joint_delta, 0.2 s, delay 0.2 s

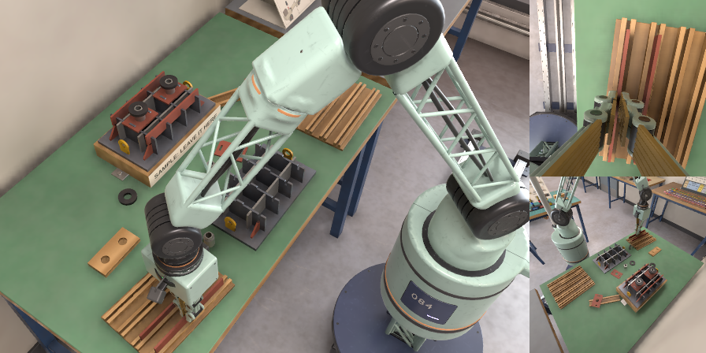R joints 41 31 116 0 33 -35, 535 -431 876, 0 1 -100, -11 -99 -1, 4. Torso joints 20. Base. Camera 878 -60 2001, -52 -31 -80, -54 84 3

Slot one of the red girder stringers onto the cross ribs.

R516451507500541482496 B500500500
